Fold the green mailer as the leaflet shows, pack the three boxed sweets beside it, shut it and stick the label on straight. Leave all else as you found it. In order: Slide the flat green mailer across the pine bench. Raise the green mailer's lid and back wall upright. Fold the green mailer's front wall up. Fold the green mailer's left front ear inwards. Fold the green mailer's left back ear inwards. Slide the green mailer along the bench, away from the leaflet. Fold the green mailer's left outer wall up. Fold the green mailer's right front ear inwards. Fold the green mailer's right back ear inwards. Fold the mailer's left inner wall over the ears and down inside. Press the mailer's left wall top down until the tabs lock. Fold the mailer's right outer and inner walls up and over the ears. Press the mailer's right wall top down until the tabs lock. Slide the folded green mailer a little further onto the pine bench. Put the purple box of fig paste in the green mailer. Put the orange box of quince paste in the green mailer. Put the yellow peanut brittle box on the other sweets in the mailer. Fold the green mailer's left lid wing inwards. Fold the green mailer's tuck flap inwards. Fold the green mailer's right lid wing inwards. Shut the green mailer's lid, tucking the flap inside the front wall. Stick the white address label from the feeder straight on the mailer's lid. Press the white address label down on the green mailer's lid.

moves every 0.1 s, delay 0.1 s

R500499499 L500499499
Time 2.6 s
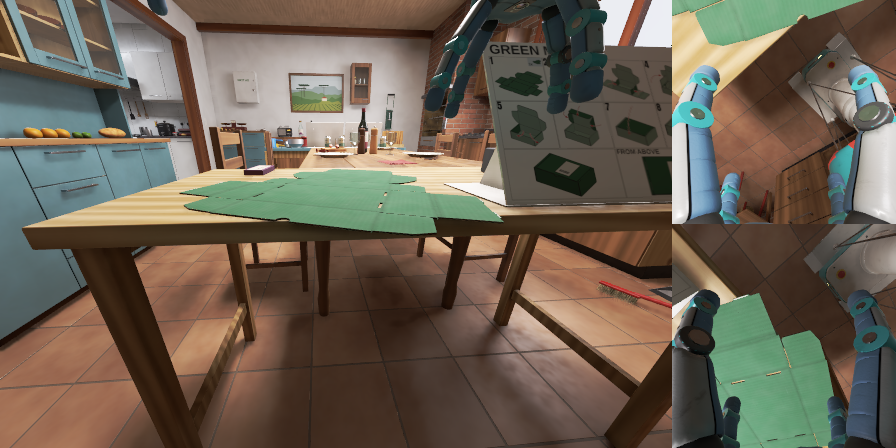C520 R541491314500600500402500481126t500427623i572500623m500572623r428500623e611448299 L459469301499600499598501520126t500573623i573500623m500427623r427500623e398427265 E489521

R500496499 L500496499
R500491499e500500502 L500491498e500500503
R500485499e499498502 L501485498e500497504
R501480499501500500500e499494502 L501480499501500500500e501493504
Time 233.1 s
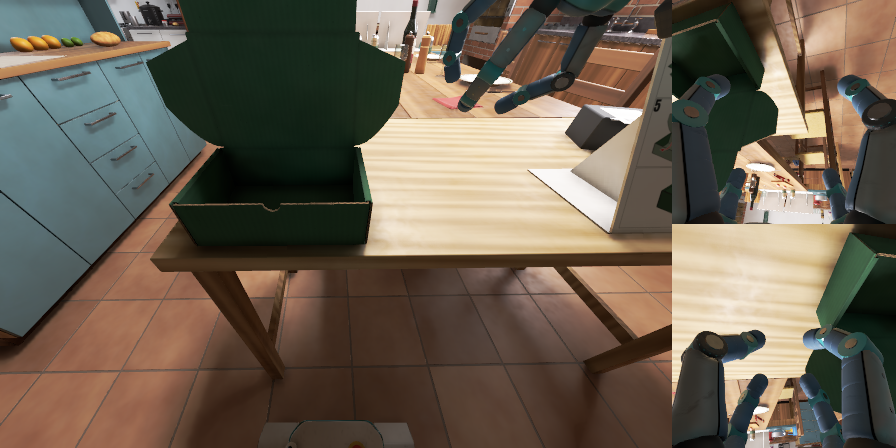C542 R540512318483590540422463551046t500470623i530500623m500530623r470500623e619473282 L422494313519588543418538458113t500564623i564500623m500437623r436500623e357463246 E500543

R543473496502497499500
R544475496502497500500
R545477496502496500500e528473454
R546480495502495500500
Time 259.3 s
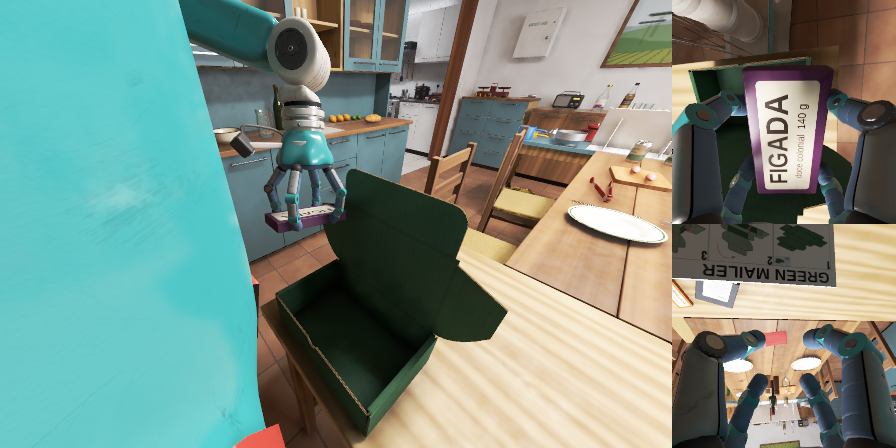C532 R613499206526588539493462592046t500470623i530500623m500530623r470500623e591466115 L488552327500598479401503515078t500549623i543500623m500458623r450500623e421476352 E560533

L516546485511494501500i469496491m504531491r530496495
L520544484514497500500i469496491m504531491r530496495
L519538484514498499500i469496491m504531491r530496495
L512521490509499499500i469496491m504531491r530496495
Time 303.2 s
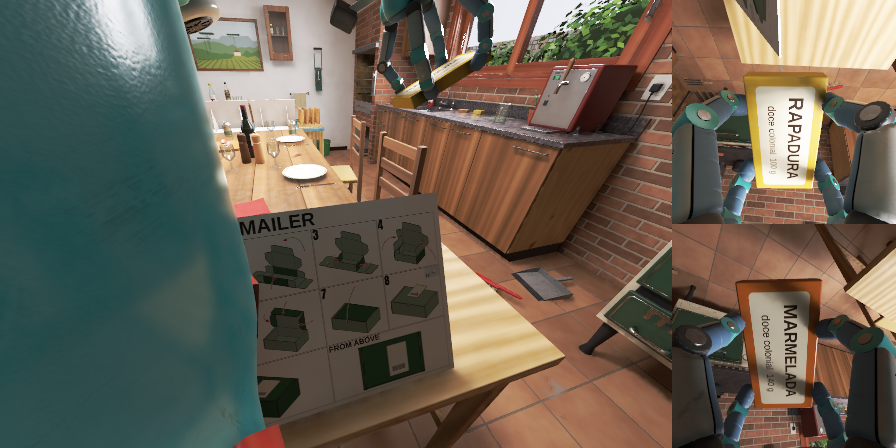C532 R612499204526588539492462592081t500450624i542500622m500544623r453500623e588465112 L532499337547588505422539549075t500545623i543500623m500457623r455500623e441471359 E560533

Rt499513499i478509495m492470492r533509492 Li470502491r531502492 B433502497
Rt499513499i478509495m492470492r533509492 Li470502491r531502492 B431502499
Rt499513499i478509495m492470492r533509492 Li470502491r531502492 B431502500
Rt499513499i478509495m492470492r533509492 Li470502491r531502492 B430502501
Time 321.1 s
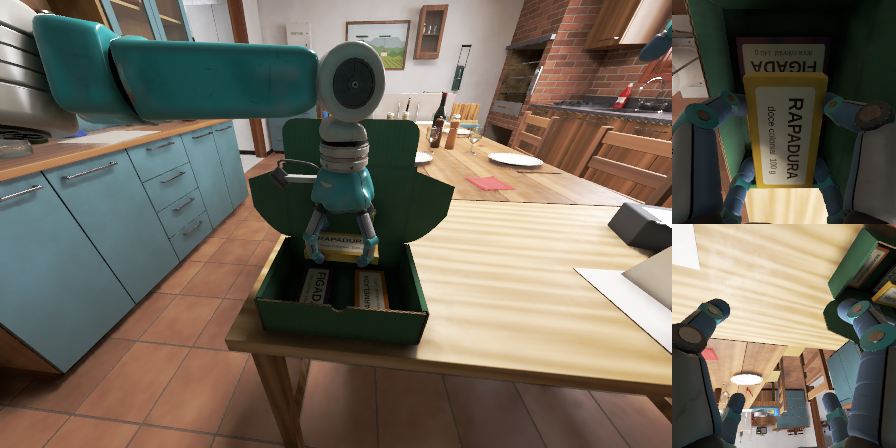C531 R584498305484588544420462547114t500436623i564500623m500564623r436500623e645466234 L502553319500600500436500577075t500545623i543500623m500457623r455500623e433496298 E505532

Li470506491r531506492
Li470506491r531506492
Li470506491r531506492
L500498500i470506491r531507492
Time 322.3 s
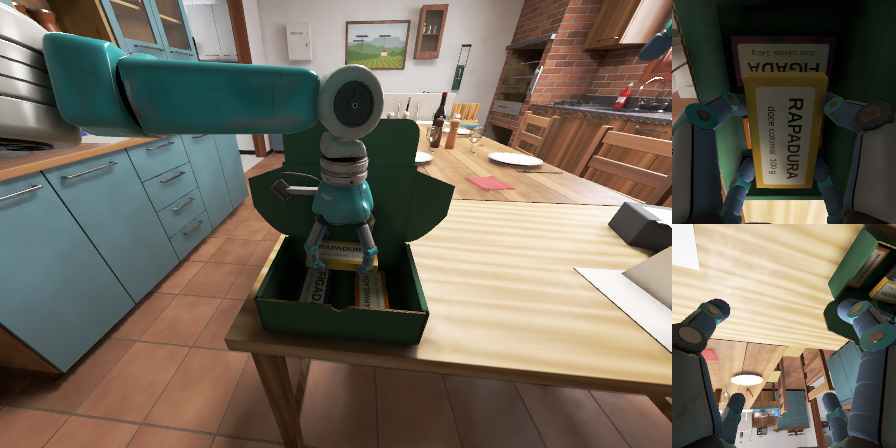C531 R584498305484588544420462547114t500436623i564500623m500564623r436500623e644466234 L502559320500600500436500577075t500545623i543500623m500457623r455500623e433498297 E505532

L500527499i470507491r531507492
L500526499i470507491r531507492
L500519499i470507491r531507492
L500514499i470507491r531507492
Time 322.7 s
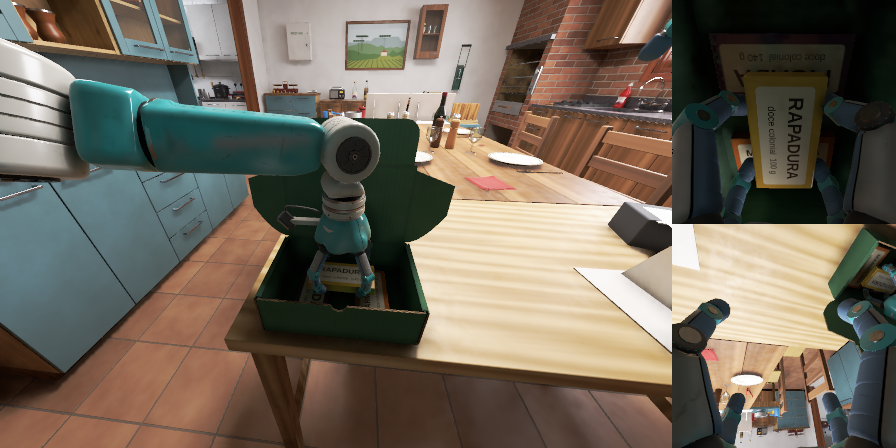C531 R584498305484588544420462547114t500436623i564500623m500564623r436500623e644466234 L502572320500600500436500577075t500545623i543500623m500457623r455500623e435505294 E505532

L500509500i470507491r531507492
L500507500i470507491r531507492
L500503499i470507491r531507492
Li470507491r531507492
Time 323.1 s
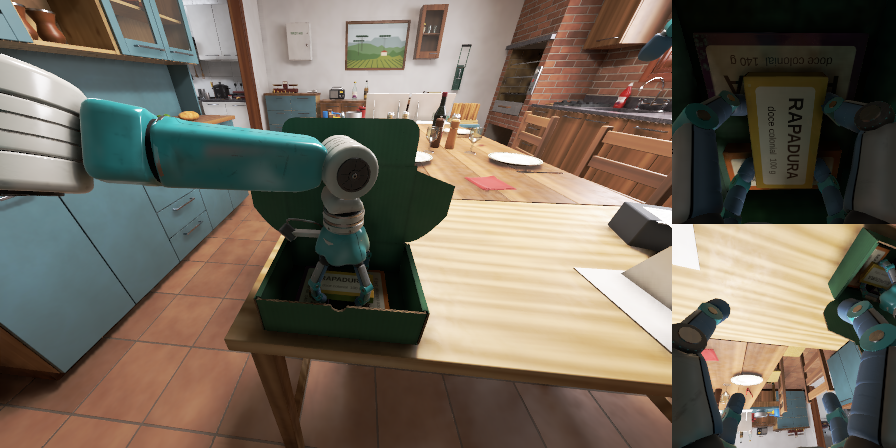C531 R584498305484588544420462547114t500436623i564500623m500564623r436500623e644466234 L502576320500600500436500577075t500545623i543500623m500457623r455500623e436506293 E505532

Li470507491r531507492
Li470507491r531507492
Lt500483497i475503493m500521496r525503494
Lt500493499i490502499m500508499r510502499
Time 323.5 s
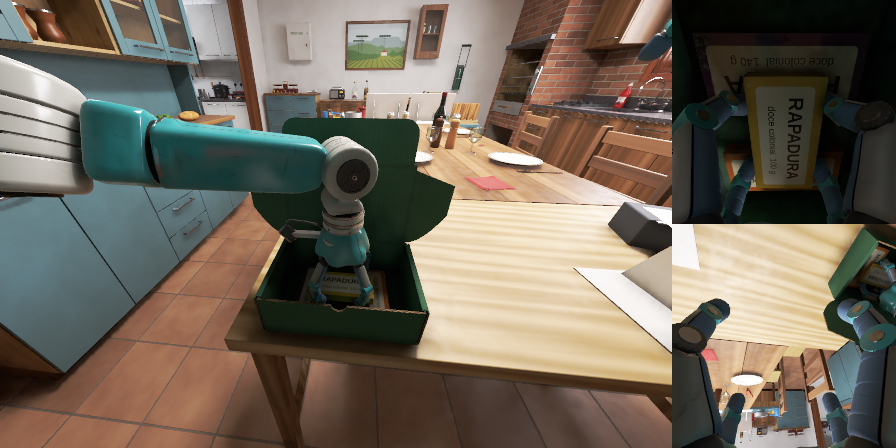C531 R584498305484588544420462547114t500436623i564500623m500564623r436500623e644466234 L502576320500600500436500577075t500545623i543500623m500456623r455500623e436507293 E505532

Lt500501500i501500500m500499500r499500500
Lt500502500i502500500m500498500r498500500
Lt500503500i502500500m500497500r497500500
Lt500504500i503500500m500497500r497500500
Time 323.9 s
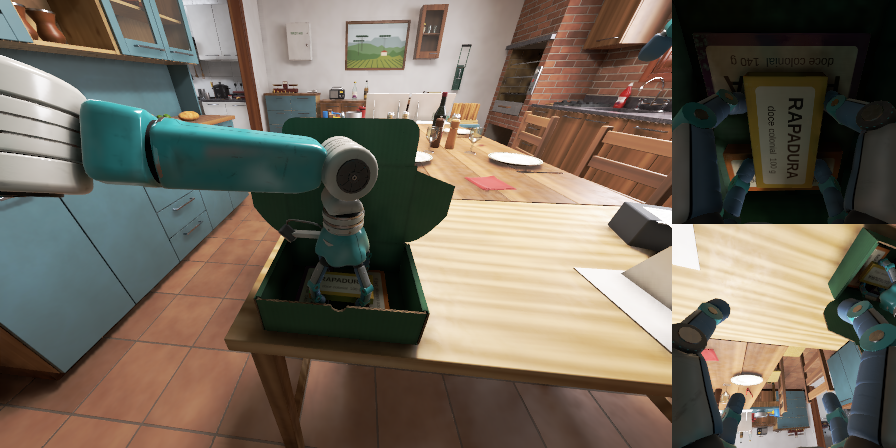C531 R584498305484588544420462547114t500436623i564500623m500564623r436500623e644466234 L502576320500600500436500577080t500548623i545500623m500454623r453500623e436507293 E505532

Lt500511500i513500500m500488500r489500500
Lt500517500i521500500m500481500r482500500
Lt500513500i516500500m500485500r486500500
Lt500506500i508500500m500492500r493500500
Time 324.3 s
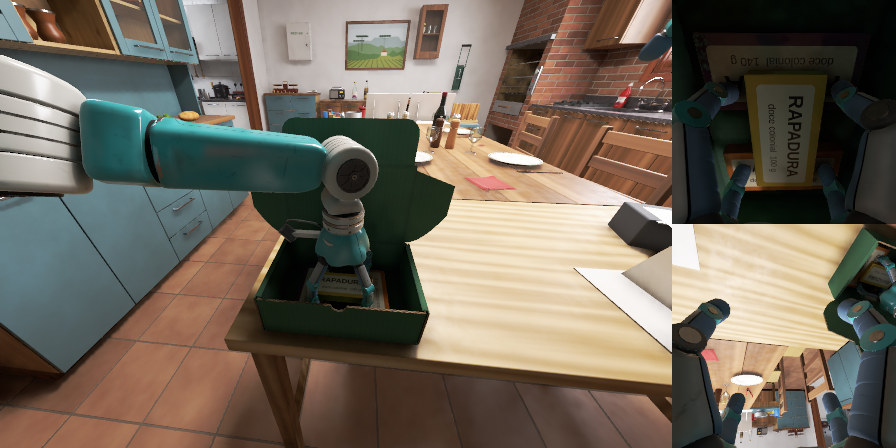C531 R584498305484588544420462547114t500436623i564500623m500564623r436500623e644466234 L502576320500600500436500577108t500562623i560500624m500440624r440500624e436506293 E505532

hold
Lt500499500
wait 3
L500493499
L500484499
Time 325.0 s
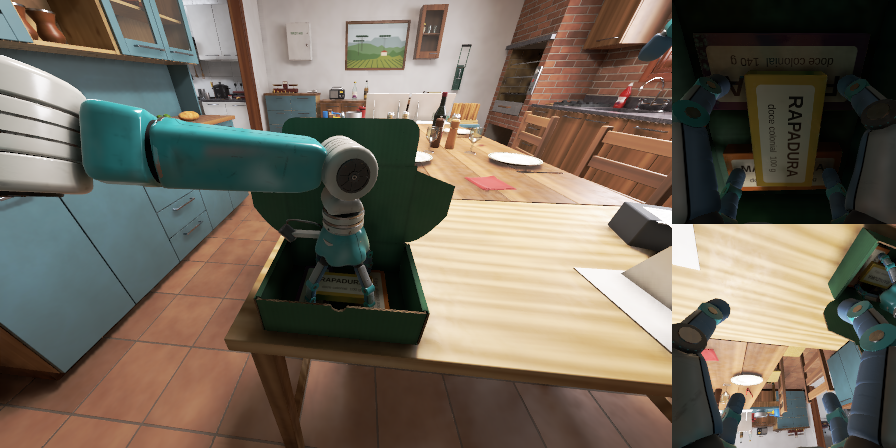C531 R584498305484588544420462547114t500436623i564500623m500564623r436500623e644466234 L502576320500600500436500577114t500564623i564500623m500436623r436500623e436506293 E505532

L500473499
L500464499
L500462500
L500467499
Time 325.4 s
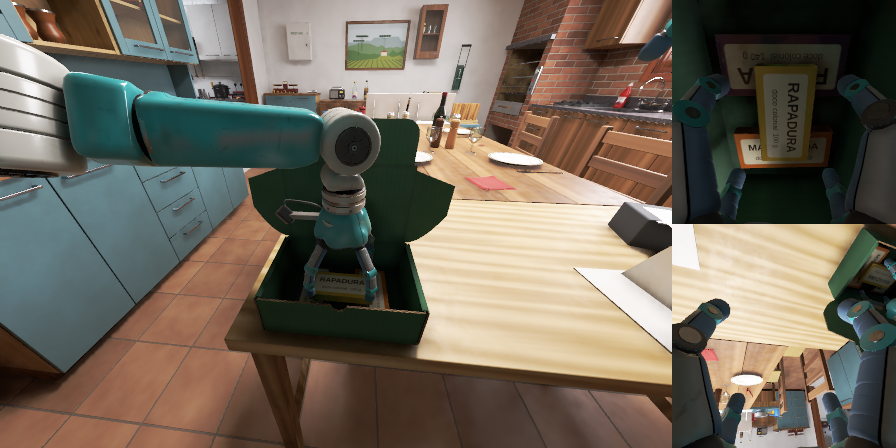C531 R584498305484588544420462547114t500436623i564500623m500564623r436500623e644466234 L502566320500600500436500577114t500564623i564500623m500436623r436500623e434502295 E505532

L500480499
L500492499
hold
hold
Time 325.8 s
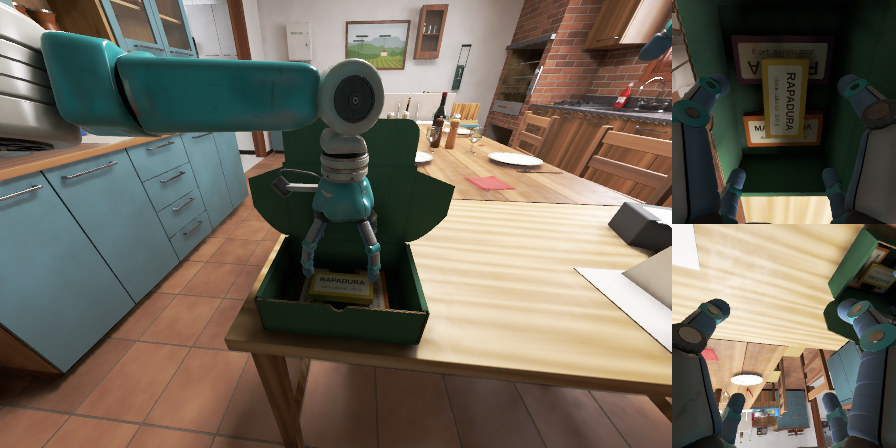C531 R584498305484588544420462547114t500436623i564500623m500564623r436500623e644466234 L502557320500600500436500577114t500564623i564500623m500436623r436500623e433498297 E505532

hold
hold
L500499500
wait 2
L500499499
hold
R499499500t500503500i496500500m500496500r504500500 L498498499t500497500i498500500m500502500r503500500
R493501507501496500500t500511500i488500500m500488500r513500500 L486487496498495496500t500488500i489500500m500511500r511500500e479496501
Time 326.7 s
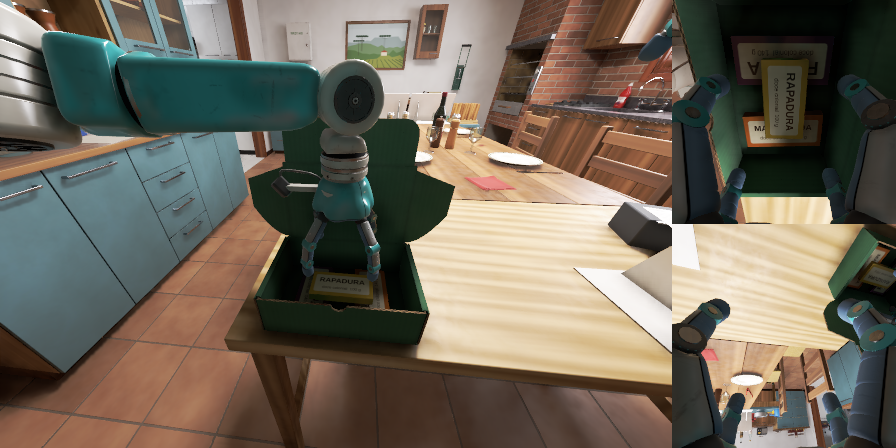C531 R584498305484588544420462547114t500436623i564500623m500564623r436500623e644466234 L502557320500600500436500577114t500564623i564500623m500436623r436500623e433498297 E505532

R485503515502491500500t500511500i488500500m500488500r513500500 L471475493496490492500r511500500
R479504518502488499500t500509500i488500500m500488500r513500500 L463470494496487490500t500491500i489500500m500511500r511500500
R479504517502488499500t500505500i488500500m500488500r513500500 L462471494496486490500t500496500i489500500m500511500r511500500
R482503515502489499500t500504500i488500500m500488500r513500500 L463470496496486491500t500497500i489500500m500511500r511500500
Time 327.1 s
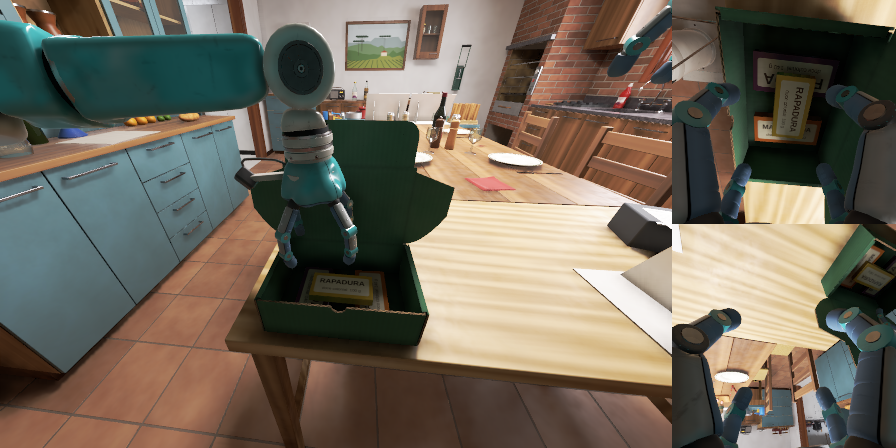C531 R578501311479588543415462537092t500447623i552500623m500552623r448500623e642471241 L492549318510599497427510568093t500552623i554500623m500446623r447500623e418497296 E505532

R482503513502489499500t500505500i488500500m500488500r512500500 L463470498496487491500t500496500i489500500m500511500r511500500
R481503512503488499500t500507500i488500500m500488500r511500500 L463470500495487491500t500493500i488500500m500511500r512500500
R481504511503488499500t500509500i495500500m500495500r505500500 L463471501495486491500t500492500i488500500m500512500r511500500
R482503509502489499500t500510500i495500500m500495500r505500500 L463472504496486491500t500492500i495500500m500505500r505500500
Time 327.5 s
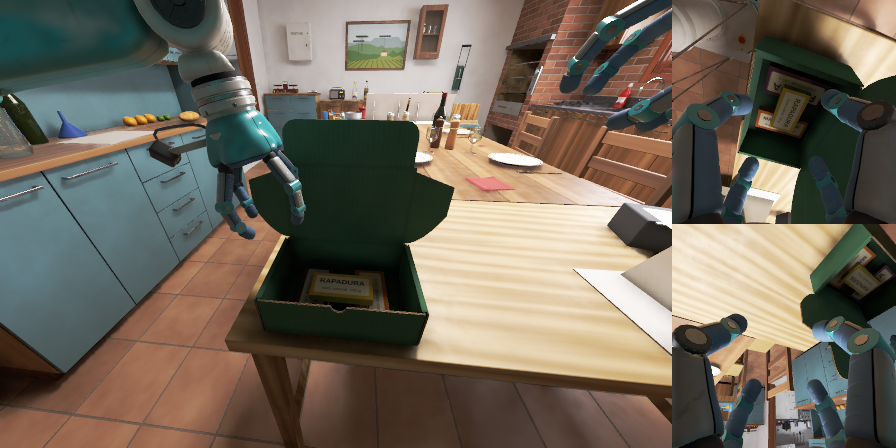C531 R569503317473587542410462520072t500453623i539500623m500538623r462500623e638476250 L475536317525597495417524551075t500547623i541500624m500458624r459500623e397495290 E505532

R482502509502489498500t500511500i497500500m500497500 L463473506496486491500t500489500i495500500m500505500r504500500
R482502508502488498500t500504499i491500498m500491498r509500498 L464474508495486491500t500496499i492500498m500508498r508500498
R483502508502488499500t500502500i498500500m500498500r501500500 L465475510495486491500t500498500i497500500m500503500r502500500
R483502507502489499500t500504499i495500499m500495499r504500499 L467477512495486492500t500497499i497500499m500504499r503500499
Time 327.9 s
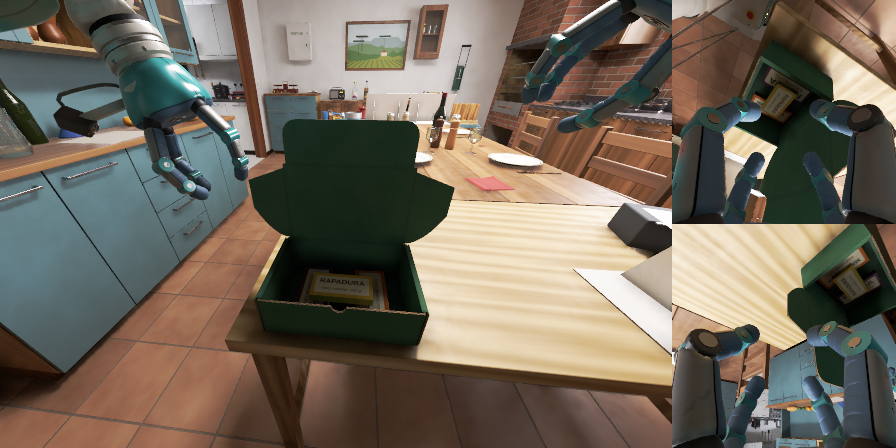C531 R561505321468586539407464503055t500464623i533500623m500533623r468500623e633479258 L459525319540592496413539530057t500537623i533500623m500466623r467500623e381491281 E505532

R483501507502489498500t500512498i488500497m500488497r512500497 L469479513494486492500t500489498i489500497m500511497r511500497
R483501507502489498500t500501500i500500501m500500501r500500501 L470482516494486492500t500498500i501500500m500499500r499500500
R483501506502488499500t500499501i505500501m500505501r495500501 L473484518494486493500t500499501i504500501
R484500506502488499500r492500502 L477488518493487493500r493500502
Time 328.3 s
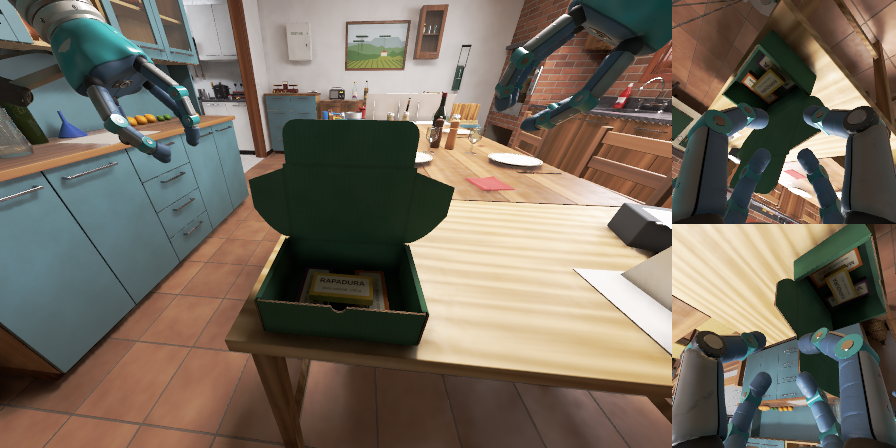C531 R554506325463586535407466485040t500471622i525500621m500525621r476500621e628481264 L445516326551586499414551507043t500530622i526500622m500474622r474500621e372487274 E505532

R484500506501489498500 L481491519492487492500
R484500506501489498500 L486496519491487493500
R484499507501488498500 L491500519490488493500
R485499507500488498500 L498504517490489493500
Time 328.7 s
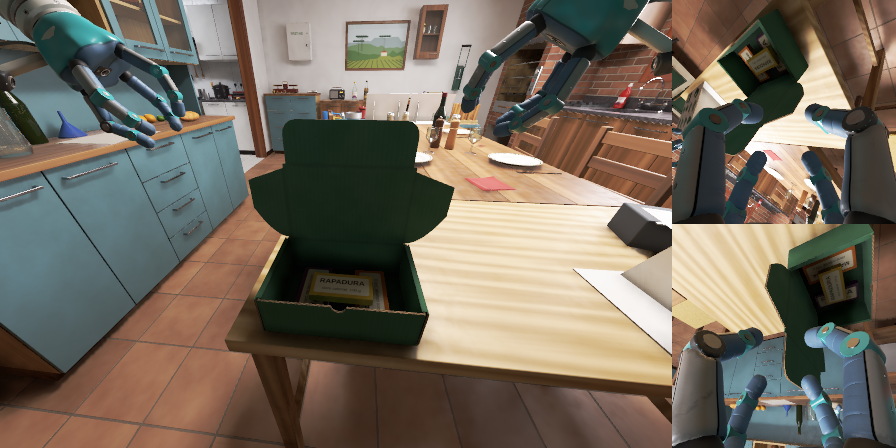C531 R545507328459587529411469466052t500467623i533500623m500533623r468500623e620482271 L436512335562579500423561480051t500532623i533500623m500468623r468500623e372488273 E505532

R485499507500489498500 L502508516489489493500
R485498507500489498500 L508513514488490493500
R486497507500488498500 L514517511488490493500
R486498507500488498500 L519521508488491493500
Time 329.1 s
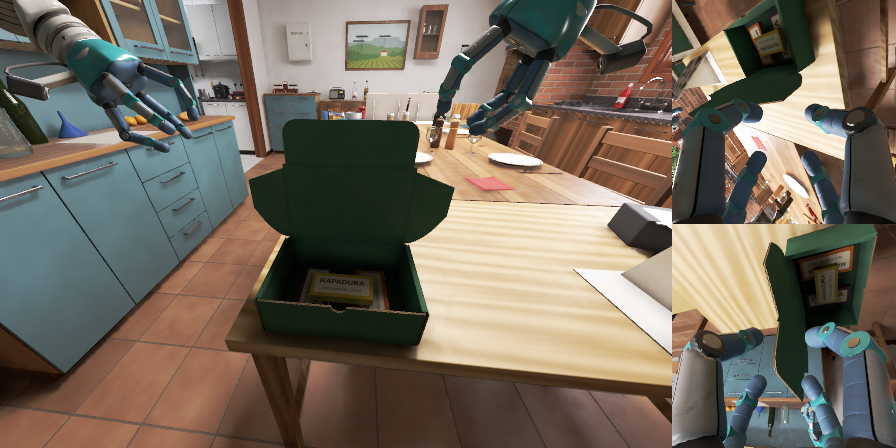C531 R539507331458588522416472453052t500467623i533500623m500533623r468500623e615482275 L438516342570572498433563460051t500532623i533500623m500468623r467500623e376491276 E505532

R486497508500489498500 L523524505487492493500e515515507
R487496509499489497500 L527526502487492493500
R488496508499489497500 L529527500487493493500
R492497505500493499500 L520518499492496495500
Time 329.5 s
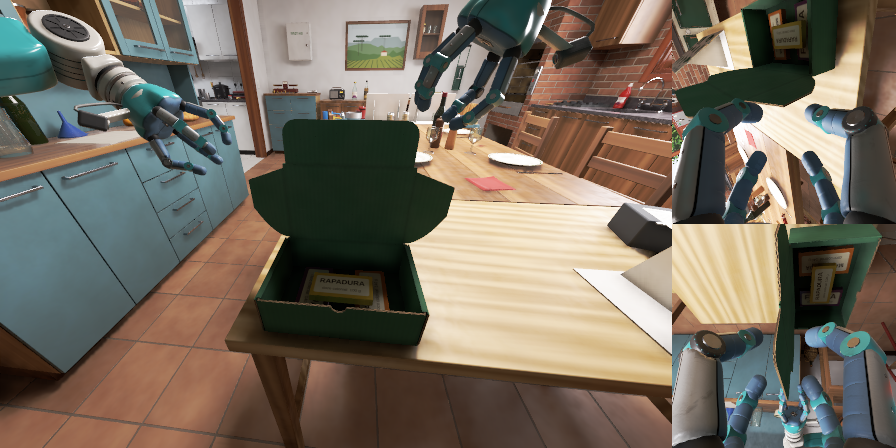C531 R533506335458590513425474439052t500467623i533500623m500533623r468500623e607480281 L448527345577563494447560440051t500532623i533500623m500468623r467500623e383498280 E505532

L507505499
hold
L500498498500500500500
R499500499t500504500i497500500m500497500r503500500 L501500499t500496500i496500500m500503500r504500500
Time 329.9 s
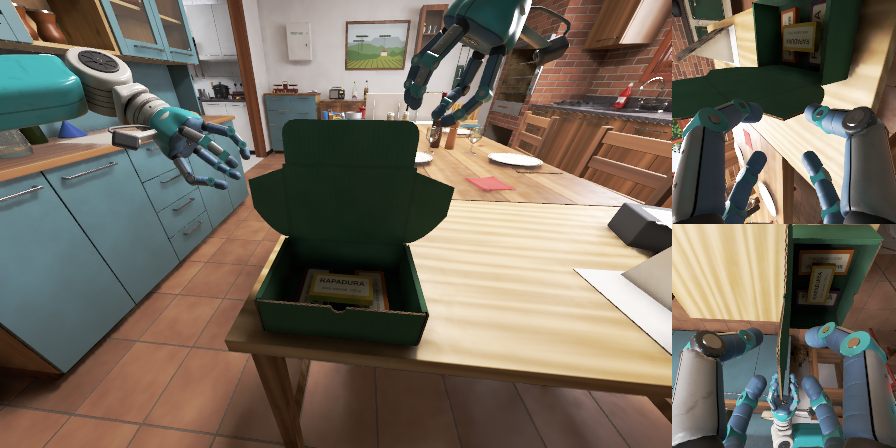C531 R531506336458590511429474434052t500467623i533500623m500533623r468500623e603479282 L453532344581559493452558434051t500532623i533500623m500468623r467500623e386502280 E505532

R493510503497500500500t500505500i495500500m500495500r505500500 L511507498498499500500t500495500i495500500m500505500r505500500
R485522507494500499500t500505500 L521515497497498501500t500495500i495500500r506500500
R485524506t500505500i496500500m500496500r505500500 L522515497498498500500t500495500i495500500m500505500r506500500
R489518502499500500500t500505500i496500500m500496500r505500500 L518512498t500495500i495500500m500505500r506500500
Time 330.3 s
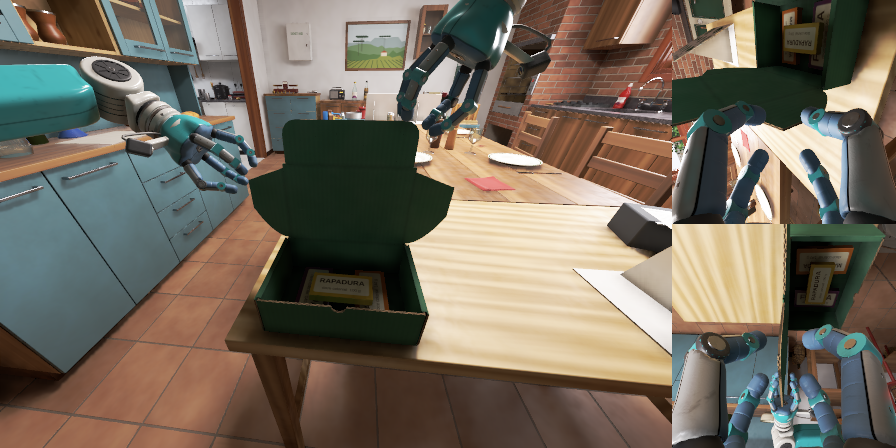C531 R528511338458591506429472436044t500472623i529500623m500529623r471500623e599481284 L458535344580559492453555432043t500528623i529500623m500472623r472500623e388504281 E505532

R494512500t500505500i496500500m500496500r505500500 L513507497t500495500i495500500r506500500
R496508499t500505500i496500500m500496500r505500500 L509504497t500495500i495500500m500505500r506500500
R498504499t500505500i496500500m500496500r505500500 L504502499t500495500i495500500m500505500r506500500
R499501499t500505500i496500500m500496500r505500500 Lt500495500i495500500r506500500
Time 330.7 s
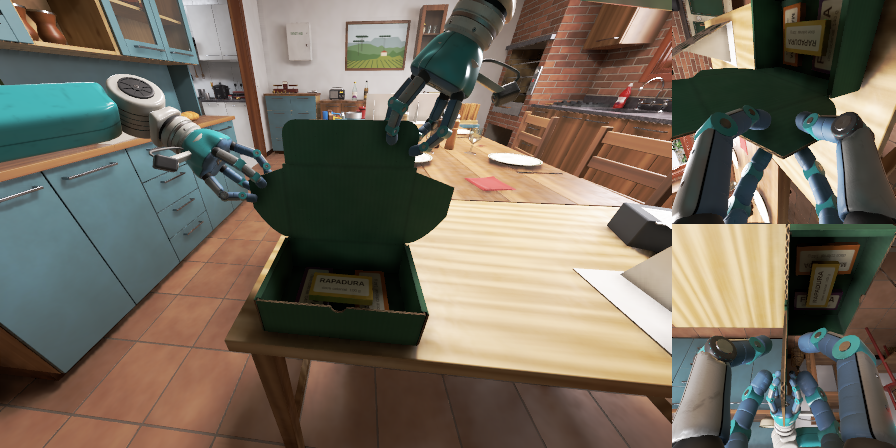C531 R525518339458591505429471436034t500478623i525500623m500525623r477500623e596484285 L464540343581558493454555431032t500522623i523500623m500476623r478500623e391507281 E505532

R500499498506500499500t500505500i496500500m500496500r505500500 L500498500500501501500t500495500i495500500m500505500r506500500
R500499496513500498500t500505500i495500500m500495500r505500500 L500498501499503500500t500495500i495500500m500505500r506500500
R500499496516500498500t500505500i495500500m500495500r505500500 L500498502498502500500t500495500i494500500m500505500r506500500
R500499496517500499500t500505500i495500500m500495500r505500500 Lt500495500i494500500m500505500r506500500
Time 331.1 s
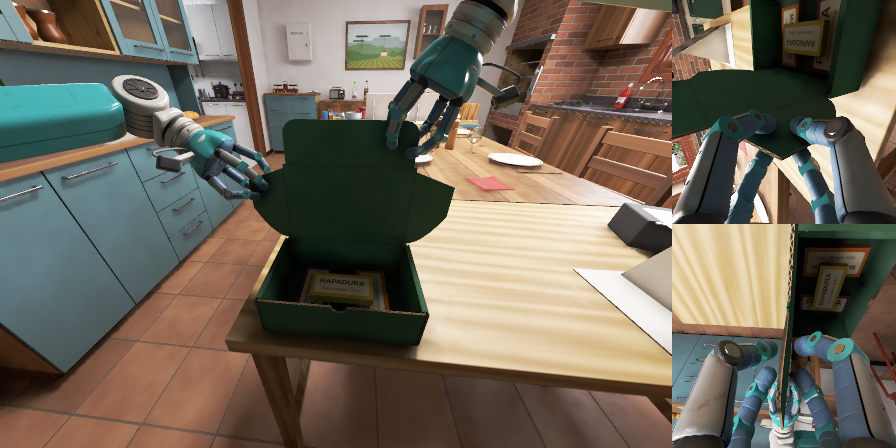C531 R525518338460590514429479433023t500484623i520500623m500520623r482500623e599485284 L464540344580559490452555432021t500516623i518500623m500482623r485500624e393506283 E505532

R499500496517500499500t500505500i495500500m500495500r505500500 L500498501499500500500t500500499i494500500m500505500r506500500
R500500495516500498500t500505500i495500500m500495500r501500500 L500498501498500500500i494500499m500505500r507500499
R500500495516500498500t500505500i495500500m500495500 L501499501498500500500i499500499m500505500r507500499
R500500496516500498500t500506500i495500500m500495500 L501499501498500501500t500501500m500505500r505500499
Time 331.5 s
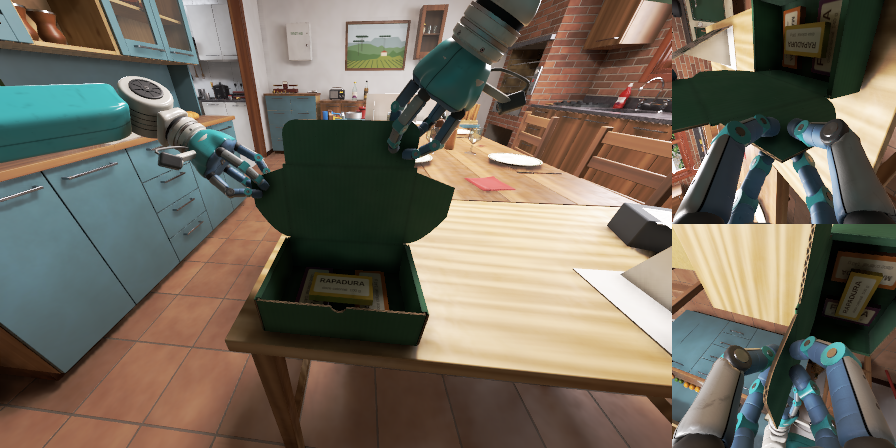C531 R525519337462585536429498430012t500490623i515500623m500515623r486500624e605487280 L464540345580558488452553430013t500514623i513500624m500487623r491500624e394506284 E505532

R499501496516500498500t500500499i499500500m500495500 L500499501m500505500r501500499
R499502497517500499500m500495500 L500499501498500500500m500506499
R499503498517500499500i500500499m500494500 L500498501m500506499
R500504498516500498500t500501499m500494499r501500499 L500498501499500500500t500497498i493500496m500507496r508500496
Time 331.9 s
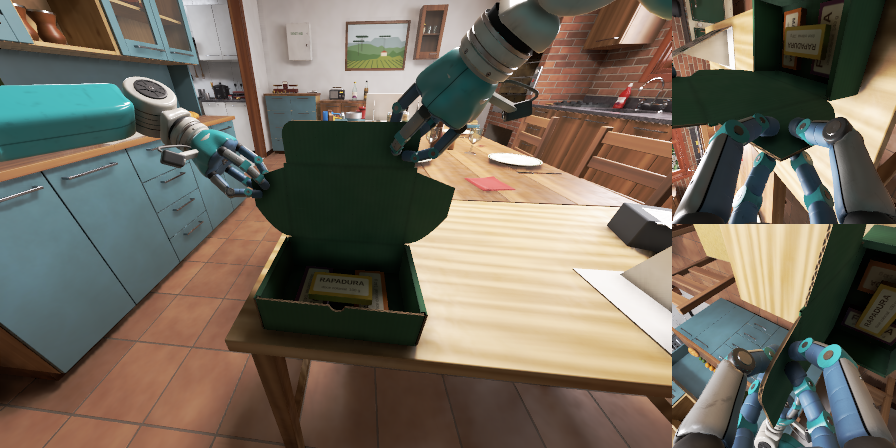C531 R524519336463574556429516432006t500490624i514500624m500510623r484500624e609491277 L464540345580559487451550429010t500515623i515500624m500491624r492500624e396505285 E505532

R500504496517500498500i498500499m500498499r504500498 L500499501499500500500t500487493i479500488m500519486r522500486
R500505495517500498500t500510495i486500493m500486491r517500492 Lt500479487i469500477m500529474r532500474
R500506495517501497500t500519488i474500483m500474480r529500482 Lt500480487i467500474m500531471r534500470
R500507496517501497500t500525482i466500474m500466470r536500473
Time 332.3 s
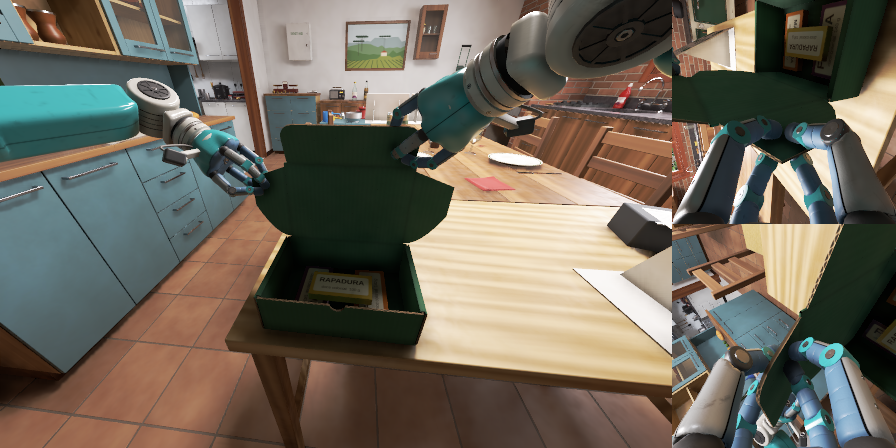C531 R524520335465557574429536439003t500491623i513500623m500508623r485500623e611499272 L465540346580558486451549428001t500509620i511500622m500495622r494500623e397505286 E505532

R501507496518500498500t500524482m500467470r533500474 Lm500530473
R501507497518501498500i470500477r531500476 L499498499
R501507497517501497500i472500478 Lt500484488
R502507498517501497500 Li470500475m500531472
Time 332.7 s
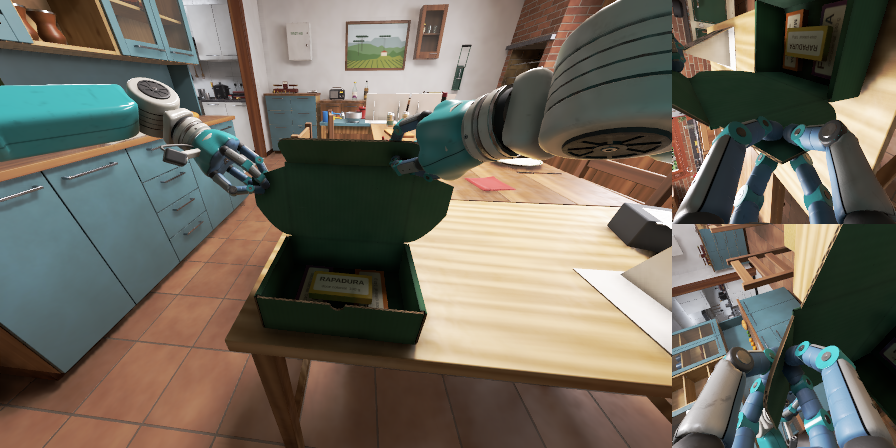C531 R524523333466540585431550449002t500492623i509500621m500507623r489500622e611507268 L465540346580558486451550428001t500509620i510500622m500495622r494500623e397505286 E505532

R502507499518501498500 Lt500486491i472500479m500528476r531500474
R502507499518501498500 Lt500484489i470500475m500531472r534500470
R502508499517501498500i473500479r529500478
R502508500517501498500
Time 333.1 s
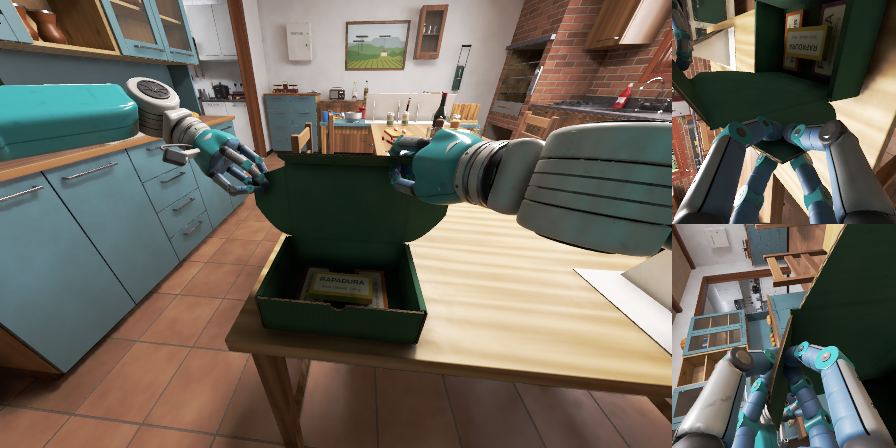C531 R523525332466518592432564463001t500492622i509500621m500507623r489500622e610516261 L465540346580558486451550428001t500509620i510500622m500495622r494500623e397505286 E505532

R503508501516502498500e495518486
R503508502515502498500e494516488
R503509503515501499500e493515489 L499499500
R503509503515501499500m500467469r527500479 L499499500499500500500
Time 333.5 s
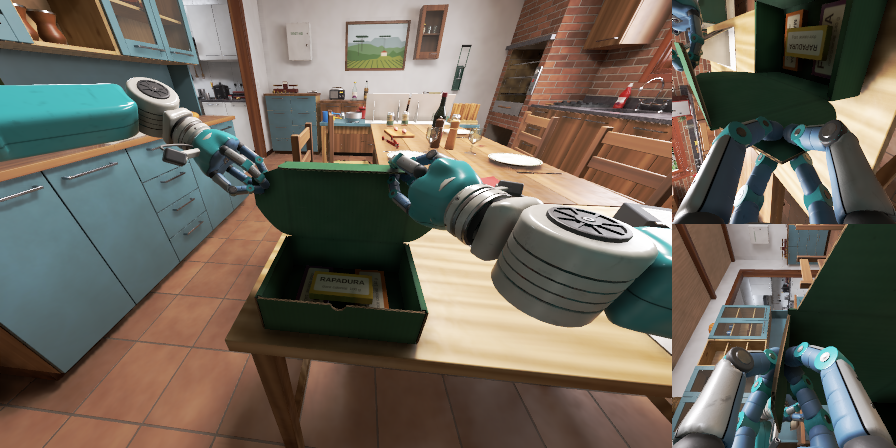C531 R523528332467496594434572479001t500492622i508500621m500507623r490500621e608524256 L465540346580558486451550428001t500509620i510500622m500495622r494500623e397505286 E505532

R503509503515501498500 L499498500
R503509503514501498500
R503509504514501499500i475500480r526500480
R503509505514501499500 L499498501
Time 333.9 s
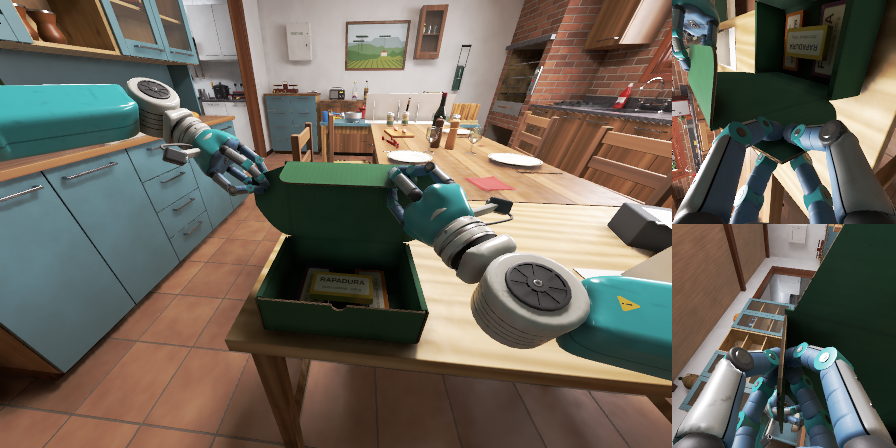C531 R523530332466476591436576496001t500492622i508500621m500507623r491500621e605529252 L465540346580558486451549428001t500509620i510500622m500495622r494500623e397505286 E505532

R503509505514501498500 L499498501499500501500
R504509505513501498500 Li470499476m500531471r534499469
R503507504508501499500
R503504502i476500481r525500481
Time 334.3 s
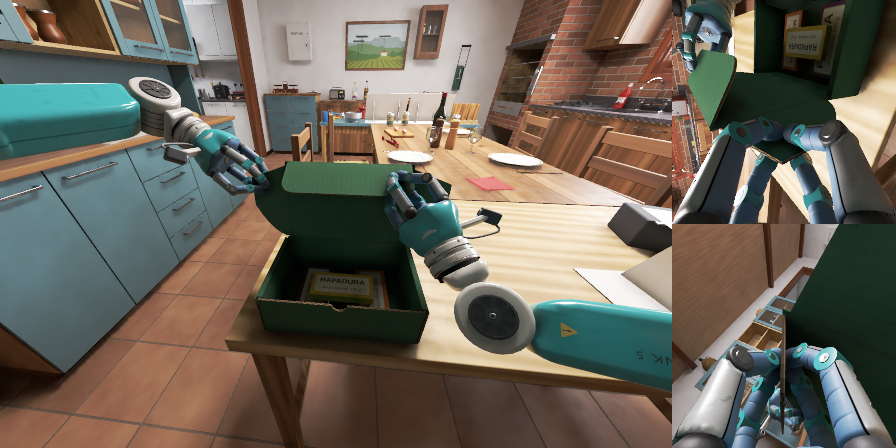C531 R523532334465458584437577513000t500493622i507500621m500506623r491500621e600530254 L465540346580559485451548427001t500509620i510500622m500495622r494500623e398505286 E505532

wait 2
R503503501
Lt500485489i470499476r534499468
Ri476500482m500467468 Li470499476r534499468
Li471499476m500532470r534499468
Li471499476r534499468
Lt500485490i471499476r534499468
Rm500466467r524501482 Li471499476r534499468
Li471499477r534499468
Li471498477r534499468
Li471498477r534499468
R503503501498501500500 Li471498477r534499468
R503501500493501501500 Li471498477r534499468
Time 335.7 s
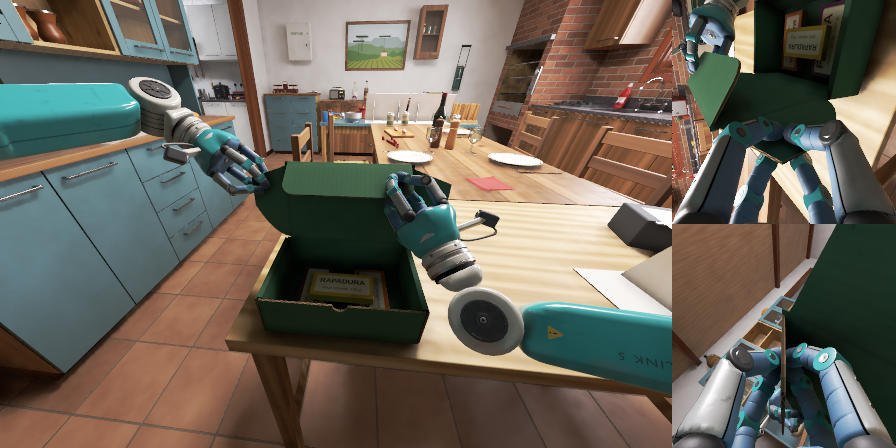C531 R523533334465456583437577515000t500493622i507500621m500506623r491500621e599530255 L465540346580559485451548427001t500509620i510500622m500495622r494500623e398505286 E505532

R503498498487501502500 Li471498477r534499468
R503496497483501502500i477501483m500466466r524501483 Li471498477r534499468
R503495497483501502500e512497494 Li471498477r534498468
R503495497483500502500 L499498500501500500500i471498477m500532469r534498468
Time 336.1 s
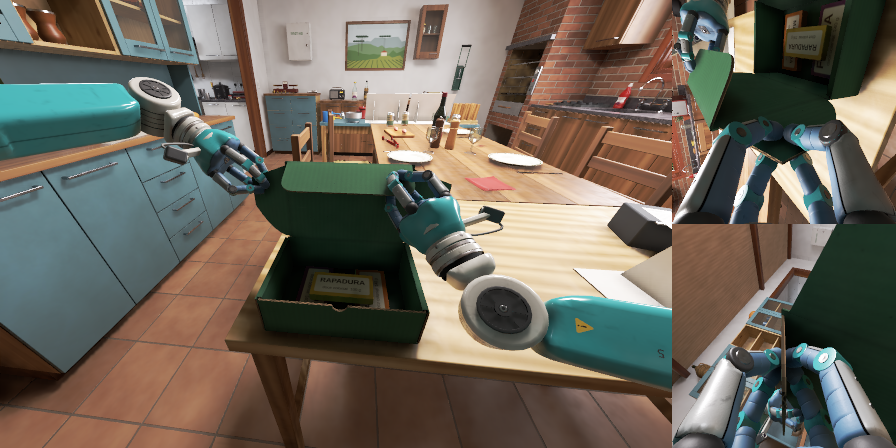C531 R523531333466471590436577500000t500493622i507500621m500506623r491500621e604530252 L465540346580559485451548427001t500509620i510500622m500495622r494500623e398505286 E505532

R503494498483500502500 L499498500i471498476r534498467
R503493499483501502500 L499498499i471498477r534498467
R502493499483501502500 Li471498477r534498467
R502493500483501502500 Li471498477r534498467
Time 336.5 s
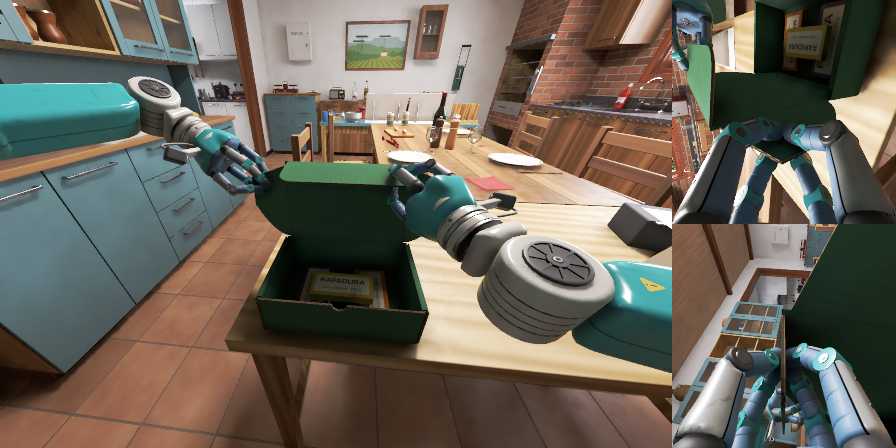C531 R524529332467491594434574484000t500493622i507500621m500506623r491500621e607528252 L465540346580559485451549428001t500509620i510500622m500495622r494500623e397505286 E505532

R502492500483500502500t500523482i477501483m500466465r523501483 Li471498477r534498467
R502492500484500502500 Lt500486491i471498477r534498467
R502492501484500502500 Li471498477r534498467
R501491501484500502500i478501483r523501484 L499499499501500500500i471498477r535498467
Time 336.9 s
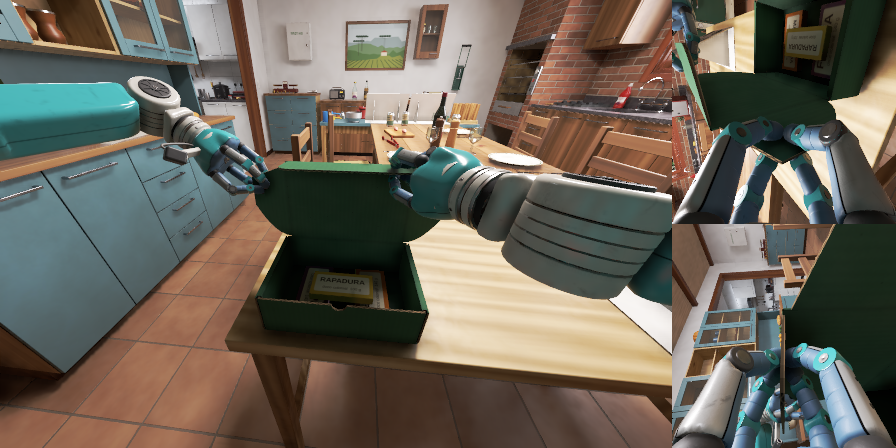C531 R524527332467516593432564464000t500493622i507500621m500506623r491500621e610519259 L465540346580559485451549428001t500509620i510500622m500495622r494500623e397505286 E505532

R501491501484501502500 Li471498477r535498467
R501491502484501502500 Li471498477r535498467
R501491502484500502500i478501483m501465464r523501484 L499498499i471498477r535498467
R501493501490500501500i478501483r522501484 Li471498478r535498467
